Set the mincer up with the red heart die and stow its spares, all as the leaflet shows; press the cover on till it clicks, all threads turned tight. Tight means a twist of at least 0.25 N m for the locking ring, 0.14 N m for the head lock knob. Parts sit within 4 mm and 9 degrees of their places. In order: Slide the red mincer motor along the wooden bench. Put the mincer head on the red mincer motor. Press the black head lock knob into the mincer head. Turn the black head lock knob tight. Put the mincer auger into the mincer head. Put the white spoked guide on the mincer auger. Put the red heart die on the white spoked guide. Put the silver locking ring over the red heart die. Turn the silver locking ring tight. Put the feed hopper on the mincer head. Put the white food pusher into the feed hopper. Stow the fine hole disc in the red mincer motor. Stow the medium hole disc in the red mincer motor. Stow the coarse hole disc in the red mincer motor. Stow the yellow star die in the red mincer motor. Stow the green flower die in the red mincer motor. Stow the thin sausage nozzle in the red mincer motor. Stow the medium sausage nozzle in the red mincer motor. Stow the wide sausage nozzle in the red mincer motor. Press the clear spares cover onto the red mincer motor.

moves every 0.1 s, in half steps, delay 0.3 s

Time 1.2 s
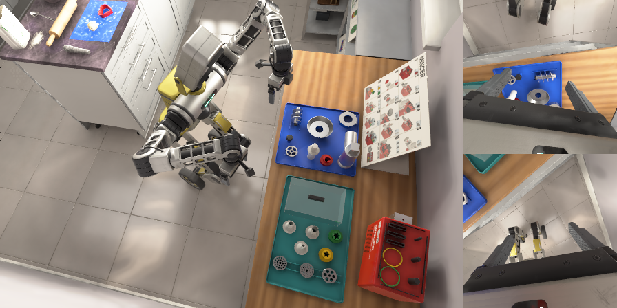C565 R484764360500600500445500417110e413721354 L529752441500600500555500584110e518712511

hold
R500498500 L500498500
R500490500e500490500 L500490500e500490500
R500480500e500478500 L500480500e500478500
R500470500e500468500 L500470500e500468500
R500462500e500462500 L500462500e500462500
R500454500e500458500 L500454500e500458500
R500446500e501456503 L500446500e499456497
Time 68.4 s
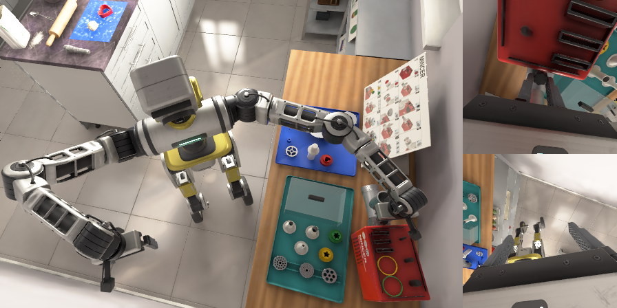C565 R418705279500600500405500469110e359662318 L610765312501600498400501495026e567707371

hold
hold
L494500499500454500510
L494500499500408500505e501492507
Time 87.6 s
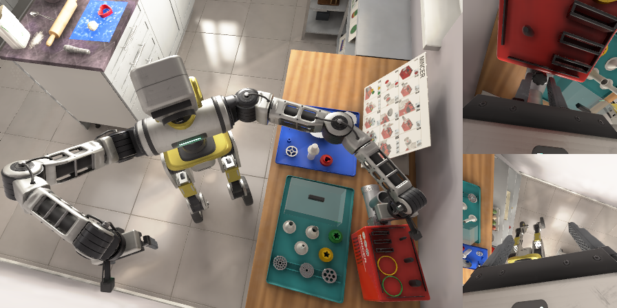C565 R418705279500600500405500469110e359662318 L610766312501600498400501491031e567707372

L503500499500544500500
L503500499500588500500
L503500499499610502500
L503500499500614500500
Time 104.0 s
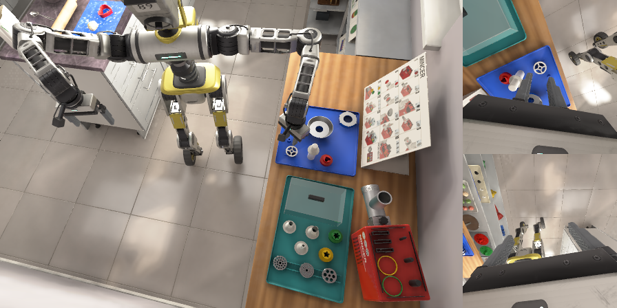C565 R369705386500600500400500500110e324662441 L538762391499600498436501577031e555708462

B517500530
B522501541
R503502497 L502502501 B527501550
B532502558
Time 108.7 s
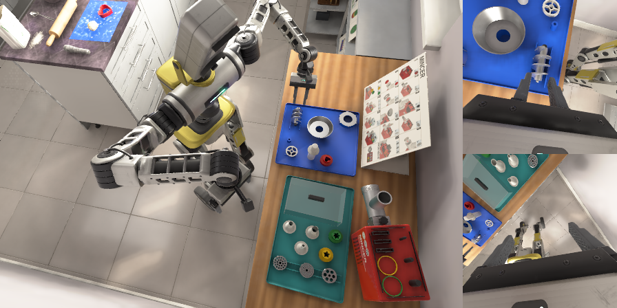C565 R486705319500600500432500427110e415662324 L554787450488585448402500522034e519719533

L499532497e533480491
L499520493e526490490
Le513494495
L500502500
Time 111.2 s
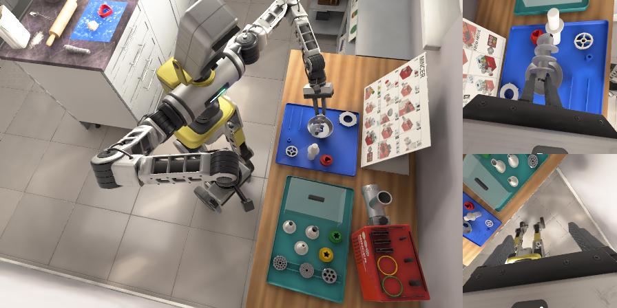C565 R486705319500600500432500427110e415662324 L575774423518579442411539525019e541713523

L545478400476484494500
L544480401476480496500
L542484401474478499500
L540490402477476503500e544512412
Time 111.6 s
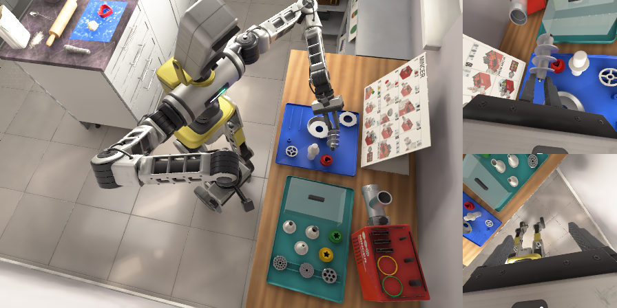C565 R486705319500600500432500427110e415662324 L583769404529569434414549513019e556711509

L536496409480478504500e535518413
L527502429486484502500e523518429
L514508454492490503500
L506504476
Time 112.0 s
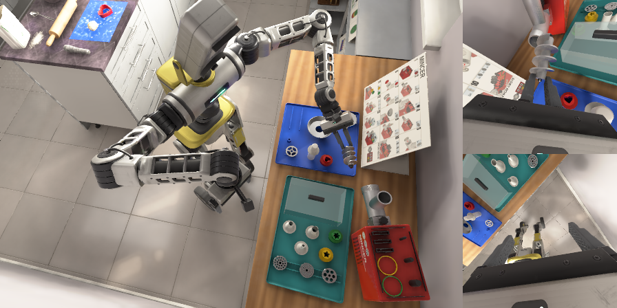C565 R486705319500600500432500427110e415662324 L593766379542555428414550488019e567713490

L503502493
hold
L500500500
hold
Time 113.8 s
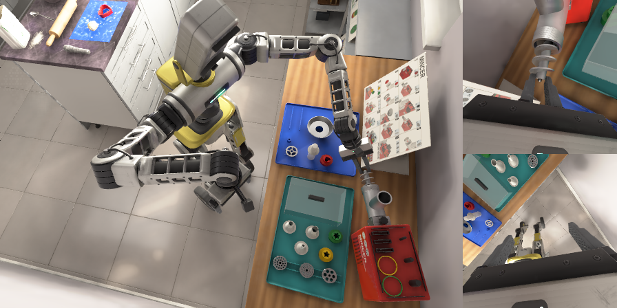C565 R486705318500600500432500427110e415662324 L609778361545570444414550493019e573712458

hold
L502498481
L501498463
L501498454
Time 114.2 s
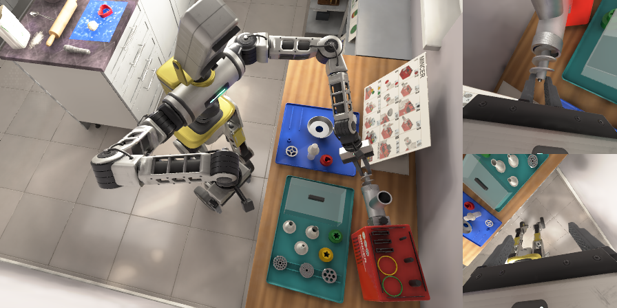C565 R486705319500600500432500427110e415662324 L609778359545570444414550493019e573711455

L501498459
L500498465
L501498472
L500498485
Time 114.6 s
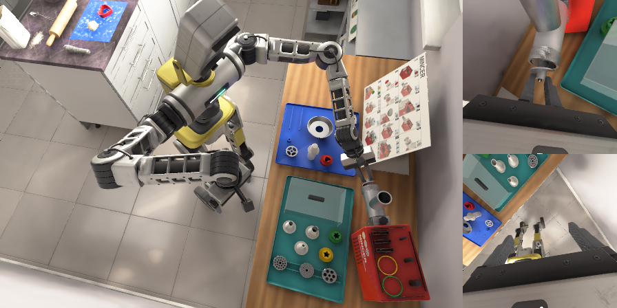C565 R486705318500600500432500427110e415662324 L609777351545570444414550493019e572711449

L500498496
hold
hold
L500500500500500500510
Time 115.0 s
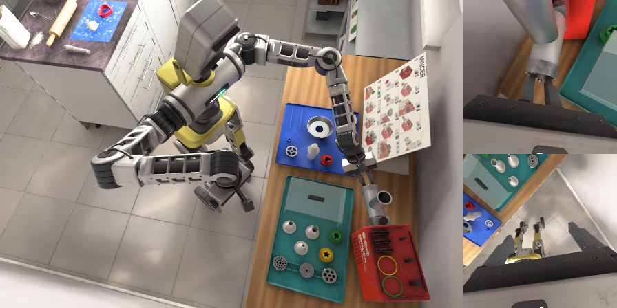C565 R486705318500600500432500427110e415662324 L609777346545570444414550493019e571712443

L500498500500500500507
hold
hold
L501502503500502500500
L501504512496504500500
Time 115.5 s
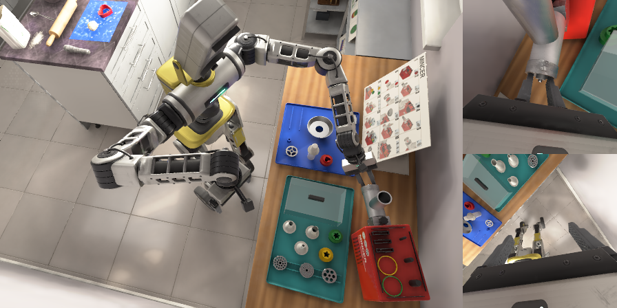C565 R486705319500600500432500427110e415662324 L609777346545570444414550493026e570712443

L499506522494506499500
L500504524494508499500
L498502519494508499500
L500502511
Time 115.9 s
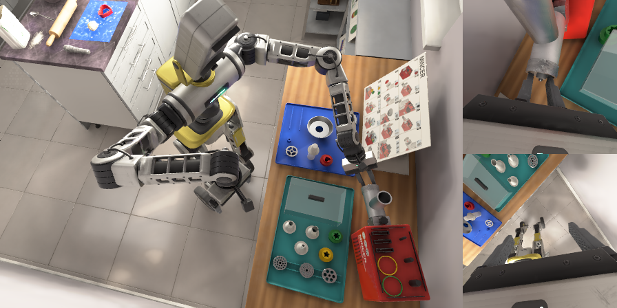C565 R486705318500600500432500427110e415662324 L609777347544569443413550493026e571712444

hold
hold
L500500500500500500474
hold
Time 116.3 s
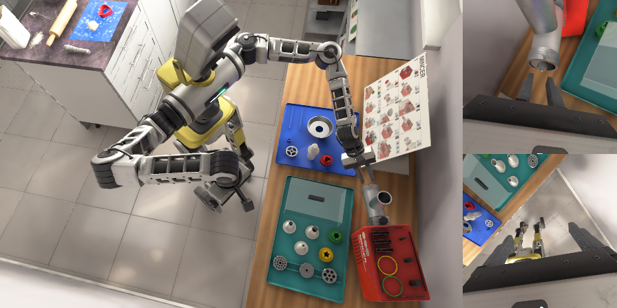C565 R486705319500600500432500427110e415662324 L609778352542566438414550495026e572713451

hold
hold
L498500499
L500500491
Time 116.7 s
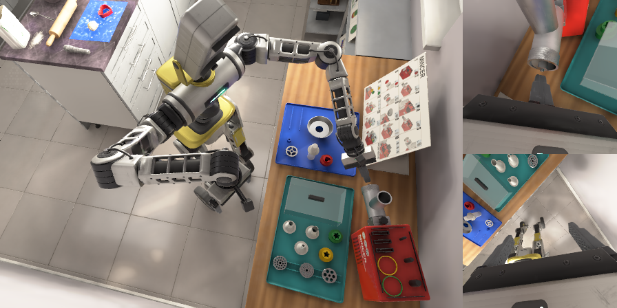C565 R486705319500600500432500427110e415662324 L609778351542566438414550495000e572713451

L501500483
L501500478
L501500478
L500500480
L501500483
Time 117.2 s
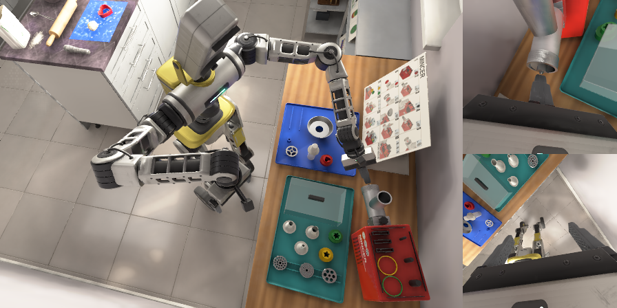C565 R486705319500600500432500427110e415662324 L609778350542566438413550495000e572714449

L500498489
hold
hold
hold
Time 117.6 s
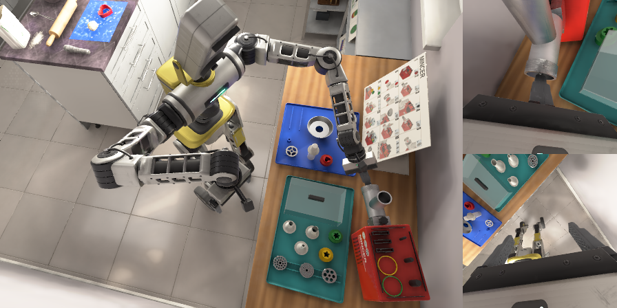C565 R486705319500600500432500427110e415662324 L609778346542566438413550495000e571714445

L501500492e498492486
L501500487e496492485
L500500489
hold
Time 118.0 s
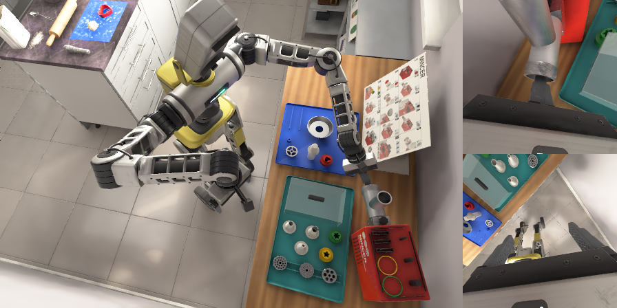C565 R486705319500600500432500427110e415662324 L609778345542566438413550495000e571714444

L500500500
hold
L499500502
L501500513
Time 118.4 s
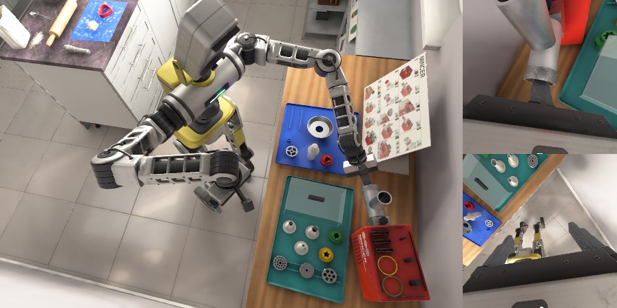C565 R486705319500600500432500427110e415662324 L610778343542566438413550495000e570713442

L499500528
L497500545
L498500554
L499500548
L498500534
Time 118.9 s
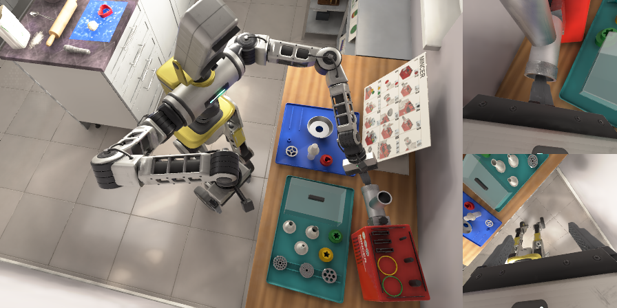C565 R486705318500600500432500427110e415662324 L610778345542566438414550495000e571713445

L498500519
hold
L502500501
L502502501
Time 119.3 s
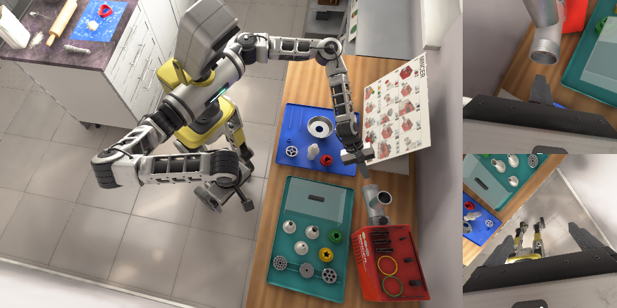C565 R486705319500600500432500427110e415662324 L609778356542566438414550495000e573713455

hold
hold
hold
L485478509507504499500
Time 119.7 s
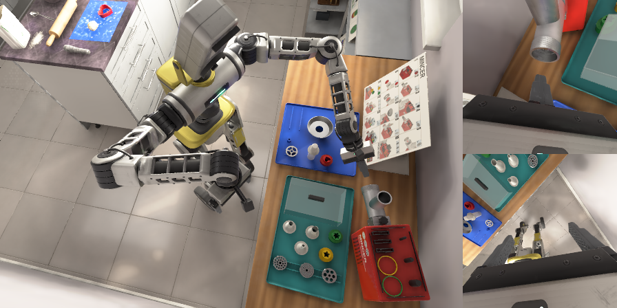C565 R486705318500600500432500427110e415662324 L609778357542566438414550495000e573713456

L466458518514508498510
L448456527521512496507
L434468534528516495505e497448516
L431476537531520494500e496452514
L428484538531520494500e495458511
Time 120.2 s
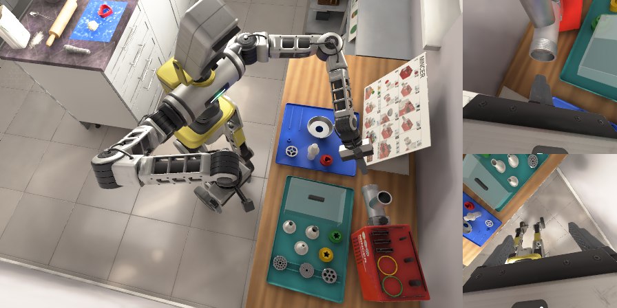C565 R486705318500600500432500427110e415662324 L606773359541569440414551500003e573709458

L427490540531518494500
L427494540531518494506
L430498539532520497500
L430500539532520497500
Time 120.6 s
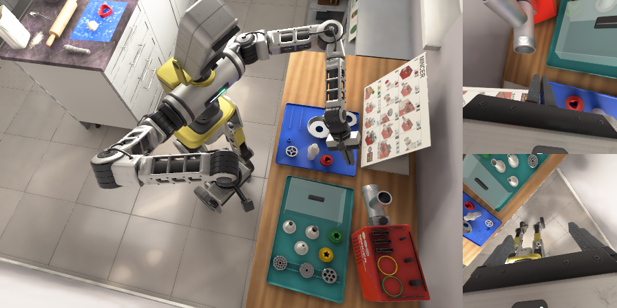C565 R486705318500600500432500427110e415662324 L593768366537578449417553520005e572699461

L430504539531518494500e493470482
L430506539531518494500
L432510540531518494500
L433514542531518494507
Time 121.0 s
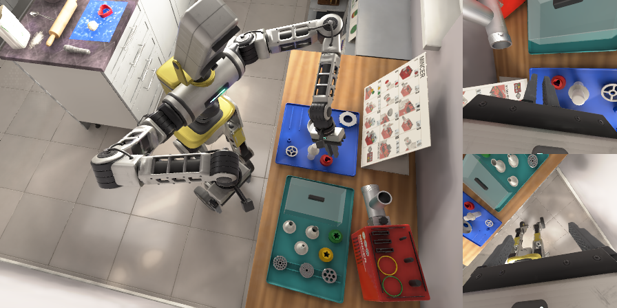C565 R486705319500600500432500427110e415662324 L576767375534587465425548545012e571693461

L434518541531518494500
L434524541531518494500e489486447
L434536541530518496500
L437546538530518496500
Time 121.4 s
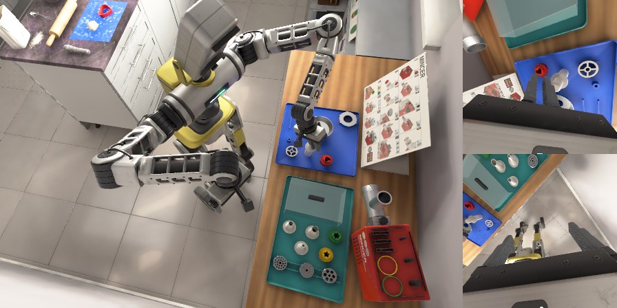C565 R486705319500600500432500427110e415662324 L561769384535592480434539565018e569689455

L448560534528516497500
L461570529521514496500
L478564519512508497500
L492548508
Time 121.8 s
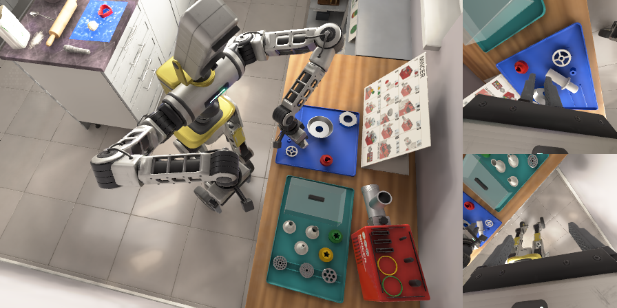C565 R486705319500600500432500427110e415662324 L549774392537593495444527579019e567688442

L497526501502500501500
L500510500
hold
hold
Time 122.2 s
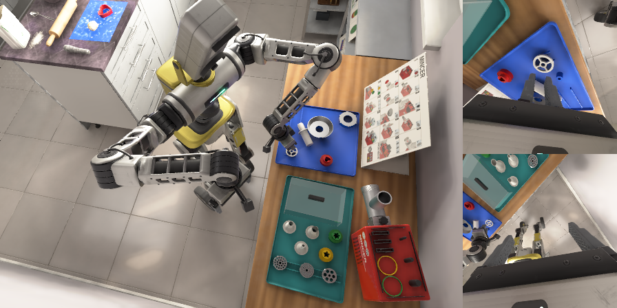C565 R486705318500600500432500427110e415662324 L542789397539592504452517586019e566696432

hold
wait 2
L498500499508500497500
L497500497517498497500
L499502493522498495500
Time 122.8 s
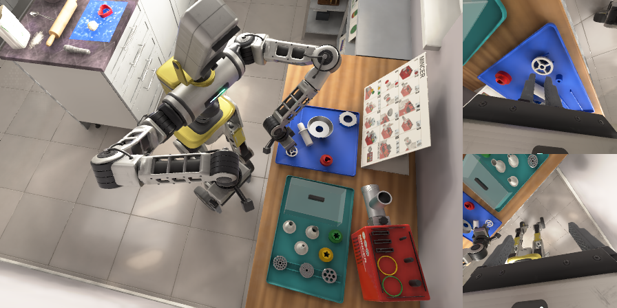C565 R486705319500600500432500427110e415662324 L542790397539592504452516586019e566697432

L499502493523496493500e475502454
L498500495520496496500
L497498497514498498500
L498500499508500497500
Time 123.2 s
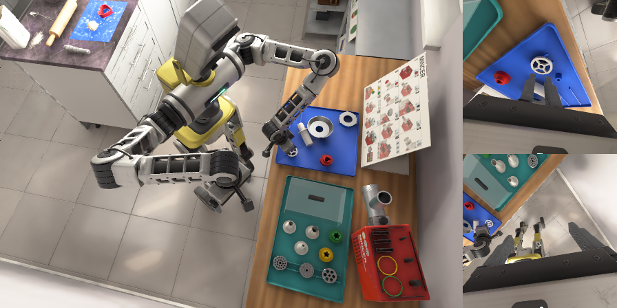C565 R486705318500600500432500427110e415662324 L541790396541590514451508587019e563698426

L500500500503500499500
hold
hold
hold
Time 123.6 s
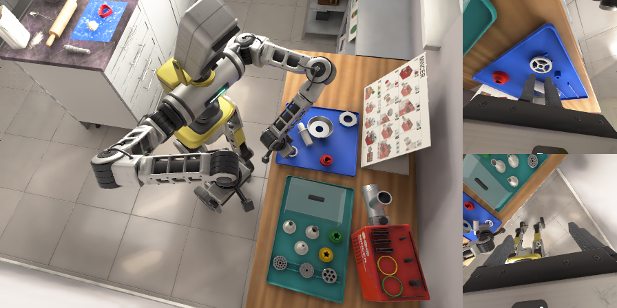C565 R486705319500600500432500427110e415662324 L541790396543587525450500587019e559699420

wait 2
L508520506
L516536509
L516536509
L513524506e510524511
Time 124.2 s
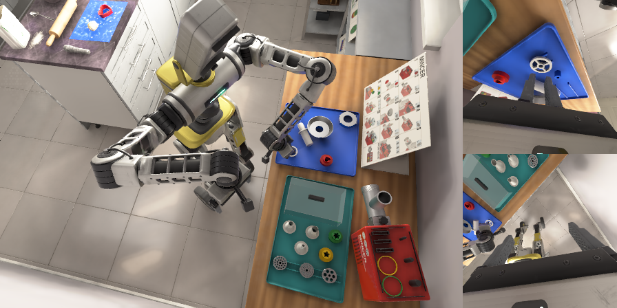C565 R486705319500600500432500427110e415662324 L541790396543587525450500586019e559699420

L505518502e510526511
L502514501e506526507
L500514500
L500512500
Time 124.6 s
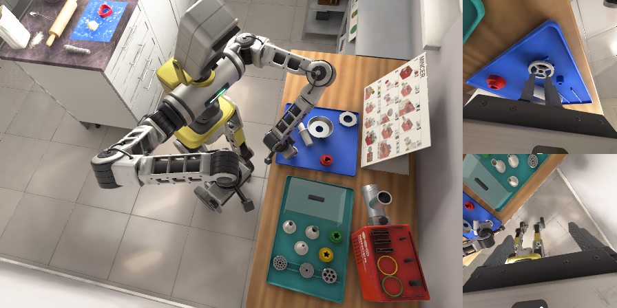C565 R486705319500600500432500427110e415662324 L544797397543587525450500586019e561704422

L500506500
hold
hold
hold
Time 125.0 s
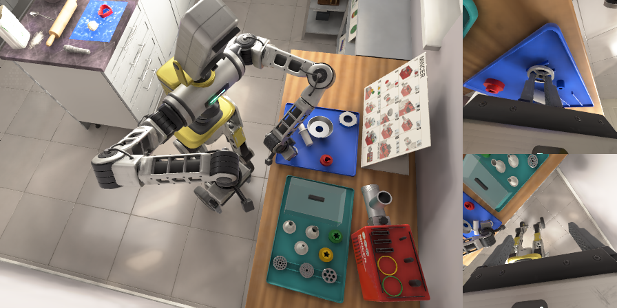C565 R486705318500600500432500427110e415662324 L544800398543587525450500586019e562708422

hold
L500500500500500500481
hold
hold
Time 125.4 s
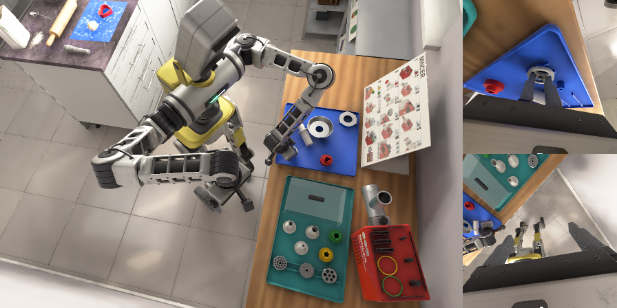C565 R486705319500600500432500427110e415662324 L544800398543587525450500586019e562708422

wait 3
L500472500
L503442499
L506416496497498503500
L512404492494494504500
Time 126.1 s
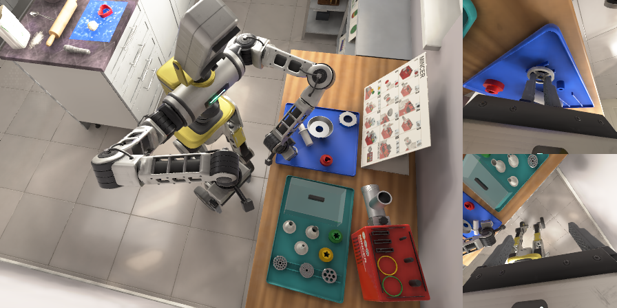C565 R486705319500600500432500427110e415662324 L544800398543587525450500586017e562708422

L525400487488488508500
L538404480480482511500
L555418470471476516500
L571436459462470520500
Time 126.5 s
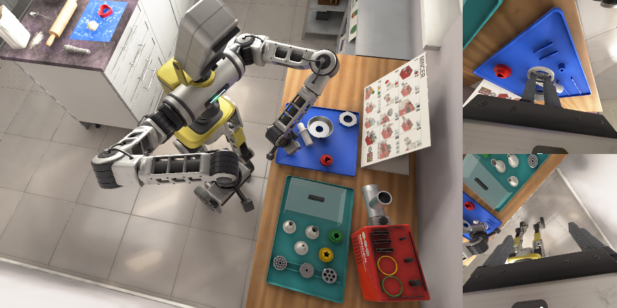C565 R486705318500600500432500427110e415662324 L545787397542588524449501586017e564697429

L584462450456464524500e519504581
L591482444454462525500
L592494440451460526500
L594502441451460526500
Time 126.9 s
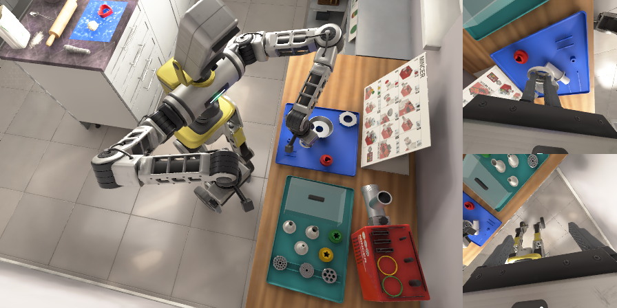C565 R486705319500600500432500427110e415662324 L555767391530594513436510576017e568689447

L595510439452460524500
L594518437452460524500
L592528436452462524500
L588536436454464523500
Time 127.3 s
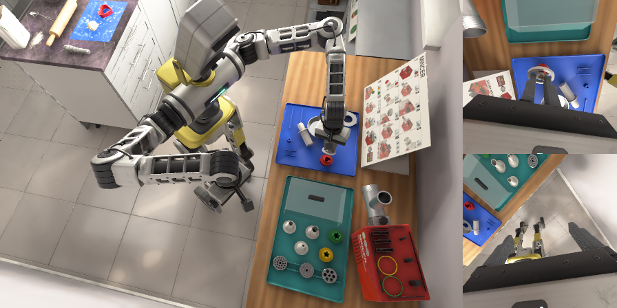C565 R486705319500600500432500427110e415662324 L577763378509598481412517545017e572696459

L581544437458468521500
L569548439464472517500
L547546449475480511500
L526538461486488507500
